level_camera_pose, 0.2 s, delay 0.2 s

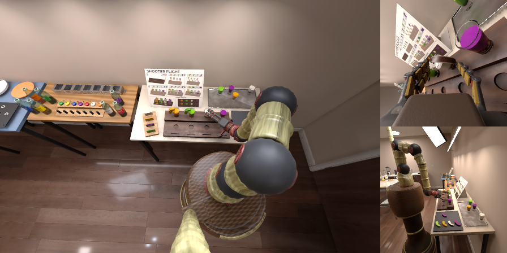R 153 910 528, -51 46 73, 59 80 -9, 81. Camera 1028, 0 90 44, 100 0 0
R538727382449546573559580491081

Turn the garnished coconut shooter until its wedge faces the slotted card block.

R540726380449547572561579492081
